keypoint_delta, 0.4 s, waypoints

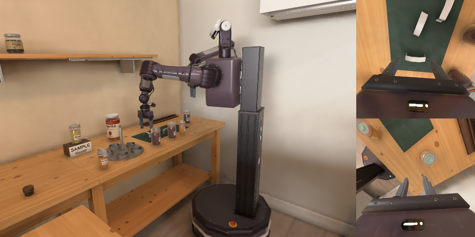R 108 259 1703, 0 100 1, -32 0 95, 38. L -231 429 1438, 0 100 0, 77 -1 -64, 83. Base. Camera 494, -1 25 97, 100 3 0

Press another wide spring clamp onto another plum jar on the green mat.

R500500500500501500500501500 L499501498499499500500499500 B500500500
